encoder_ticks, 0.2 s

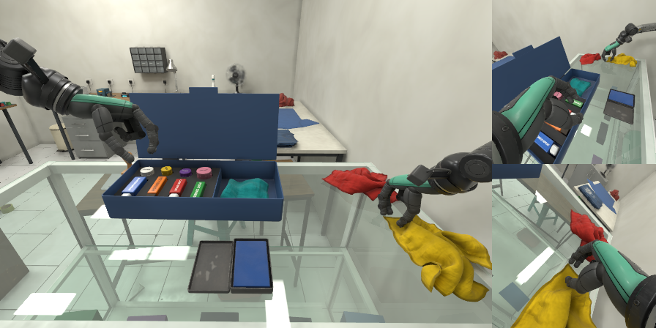R joints 104 76 -99 101 -99 54 -162, 540 -352 15, -1 0 -100, 98 18 -1, 27, tips 15 26 124, 24 68 126, 6 68 126, -10 40 66, -21 39 60. L joints 105 58 -82 77 135 -75 -16, 523 205 190, -27 -44 -86, -69 71 -14, 28, tips 15 -25 124, 24 -68 125, 6 -68 125, -10 -40 66, -22 -40 59. Torso joints 290. Base. Head 0 23. Camera 129 0 368, 89 0 -46, 0 -100 0
3226,2912,918,3199,923,2661,206,27,15,26,124,24,68,126,6,68,126,-10,40,66,-21,39,60,3237,2707,1110,2929,3583,1197,1861,28,15,-25,124,24,-68,125,6,-68,125,-10,-40,66,-22,-40,59,290,0,0,2048,2047,2310

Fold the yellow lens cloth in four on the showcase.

3225,2911,917,3197,926,2660,203,20,15,31,124,24,62,126,6,62,126,-10,40,66,-21,39,59,3237,2707,1110,2929,3583,1197,1861,28,15,-25,124,23,-68,125,6,-68,125,-10,-40,65,-21,-40,58,290,0,0,2048,2047,2310
